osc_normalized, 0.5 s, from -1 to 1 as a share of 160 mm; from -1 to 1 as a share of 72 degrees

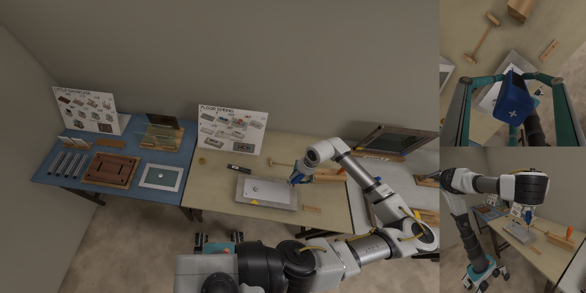R 403 -404 191, -1 1 -100, -100 4 1, 42, tips 0 -25 198, 25 15 199, -24 15 199. Base. Camera 47 -12 1158, 50 0 -87, -1 -100 -1

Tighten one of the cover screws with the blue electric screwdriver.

[0.002, 0.000, -0.003, 0.000, 0.001, -0.007, 0.68, 0.000, 0.000, 0.000, 0.000, 0.000, 0.000, 0.000, 0.000, 0.000, 0.000, 0.000, 0.000]
